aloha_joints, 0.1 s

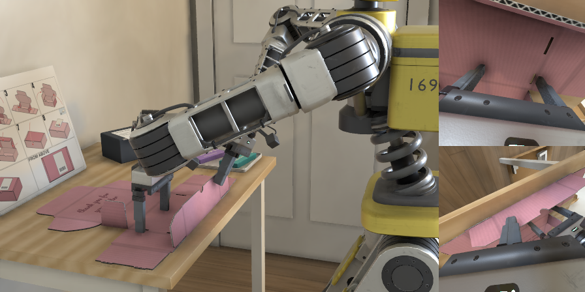R joints 94 43 -128 129 36 -42 116, 360 -85 63, 34 38 -86, 1 91 41, 0. L joints 64 18 -84 82 62 -82 65, 468 49 15, 8 0 -100, -1 100 0, 109. Torso joints 392. Base. Camera -73 1049 510, 34 -90 -29, -94 -35 -3
[1.118, 0.321, -1.473, 1.431, 1.085, -1.430, 1.128, 0.99, 1.634, 0.749, -2.243, 2.258, 0.633, -0.730, 2.026, 0.00, 0.392, 0.000, 0.000, 0.000]

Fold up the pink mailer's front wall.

[1.112, 0.321, -1.487, 1.422, 1.083, -1.416, 1.109, 1.00, 1.639, 0.820, -2.242, 2.309, 0.760, -0.847, 1.854, 0.00, 0.390, 0.000, 0.000, 0.000]
